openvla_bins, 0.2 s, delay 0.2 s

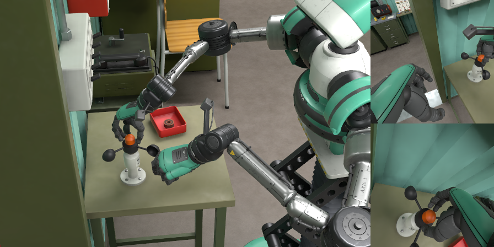R -163 42 1599, 1 78 63, -93 -22 30, 37, tips 15 21 124, 24 73 125, 6 73 125, -10 40 65, -22 39 59. L -31 117 1357, -3 46 89, 99 -8 8, 44, tips 15 -6 124, 15 -87 126, 6 -44 74, -10 -40 66, -21 -40 59. Base. Camera 1176, 0 -79 -62

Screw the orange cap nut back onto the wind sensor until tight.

128 128 128 129 68 80 100 128 128 128 128 128 128 128 128 128 128 128 128 128 128 128 128 128 128 128 128 128 119 128 128 128 128 128 128 128 128 128 128 128 128 128 128 128 128 128 128
